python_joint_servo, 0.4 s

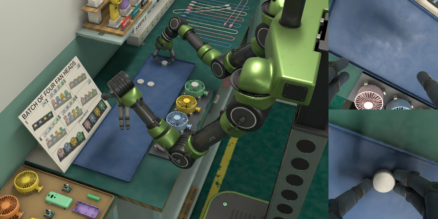R joints 31 33 72 32 -82 126, 640 -488 21, -1 0 -100, -91 -42 1, 30, tips 0 -25 145, 12 24 147, -12 22 147. L joints -7 28 109 35 -109 141, 580 103 167, 0 0 -100, 42 -91 -1, 103, tips 0 61 146, 12 -59 146, -12 -59 147. Torso joints 544. Base. Camera -18 1197 1348, 27 -68 -68, -93 -37 0
right.servo_j([0.539, 0.579, 1.258, 0.562, -1.426, 2.204])
right.gripper.move(0.030)
right.move_thumb(0.000, -0.025, 0.145)
right.move_index(0.012, 0.024, 0.147)
right.move_middle(-0.012, 0.022, 0.147)
left.servo_j([-0.114, 0.480, 1.894, 0.612, -1.896, 2.468])
left.gripper.move(0.103)
left.move_thumb(0.000, 0.061, 0.146)
left.move_index(0.012, -0.059, 0.146)
left.move_middle(-0.012, -0.059, 0.147)
torso.move(0.544)
base.move(0.000, 0.000, 0.000)

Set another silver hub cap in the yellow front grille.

right.servo_j([0.540, 0.578, 1.251, 0.569, -1.420, 2.198])
right.gripper.move(0.014)
right.move_thumb(0.000, -0.021, 0.145)
right.move_index(0.012, 0.018, 0.146)
right.move_middle(-0.012, 0.018, 0.146)
left.servo_j([-0.115, 0.481, 1.893, 0.611, -1.896, 2.468])
left.move_middle(-0.012, -0.059, 0.146)
